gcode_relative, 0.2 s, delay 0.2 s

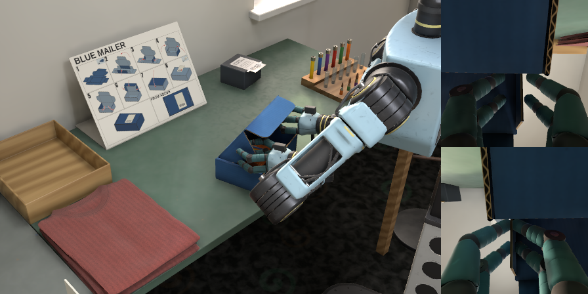R 438 -110 916, 99 0 -14, 0 100 1, 0, tips 19 -10 129, 19 3 129, -19 6 130, -19 -8 131. L 435 100 914, 99 2 -14, -2 100 -1, 28, tips 18 23 131, 19 -20 131, -19 -20 131, -19 22 131. Base. Camera -128 1197 1807, 41 -70 -58, -86 -51 0

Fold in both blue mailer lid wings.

T2 G91 G1 X-19.5 Y-0.7 Z3.3 A0.0 B0.0 C0.0 S25.2
